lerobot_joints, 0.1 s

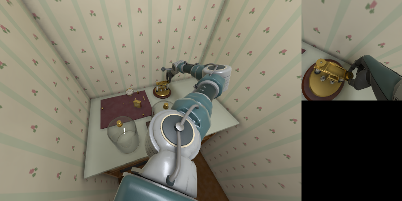R joints 99 117 -119 63 86 -33 17, 140 -824 136, 0 1 -100, 43 -90 -1, 6, tips 8 32 125, 21 62 125, 7 45 69, -10 41 63, -21 40 56. Torso joints 819. Base. Head -73 49. Camera 72 -83 698, 20 -63 -75, -95 -30 0
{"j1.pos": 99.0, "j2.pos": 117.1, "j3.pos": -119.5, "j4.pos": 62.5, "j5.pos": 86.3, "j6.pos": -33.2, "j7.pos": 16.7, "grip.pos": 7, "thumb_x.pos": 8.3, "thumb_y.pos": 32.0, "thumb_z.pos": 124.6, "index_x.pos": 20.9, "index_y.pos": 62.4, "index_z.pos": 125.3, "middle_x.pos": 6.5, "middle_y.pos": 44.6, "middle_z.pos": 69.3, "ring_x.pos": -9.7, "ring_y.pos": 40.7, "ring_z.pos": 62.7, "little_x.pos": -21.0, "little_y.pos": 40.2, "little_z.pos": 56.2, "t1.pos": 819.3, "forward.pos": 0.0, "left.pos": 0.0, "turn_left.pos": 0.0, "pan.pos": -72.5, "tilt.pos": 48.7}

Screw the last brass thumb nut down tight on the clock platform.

{"j1.pos": 98.9, "j2.pos": 117.0, "j3.pos": -119.5, "j4.pos": 62.6, "j5.pos": 86.2, "j6.pos": -33.2, "j7.pos": 16.9, "grip.pos": 0, "thumb_x.pos": 21.0, "thumb_y.pos": 51.8, "thumb_z.pos": 117.6, "index_x.pos": 19.1, "index_y.pos": 45.0, "index_z.pos": 118.2, "middle_x.pos": 6.5, "middle_y.pos": 44.5, "middle_z.pos": 68.4, "ring_x.pos": -9.7, "ring_y.pos": 40.7, "ring_z.pos": 62.8, "little_x.pos": -21.4, "little_y.pos": 40.3, "little_z.pos": 55.4, "t1.pos": 819.3, "forward.pos": 0.0, "left.pos": 0.0, "turn_left.pos": 0.0, "pan.pos": -72.5, "tilt.pos": 48.7}
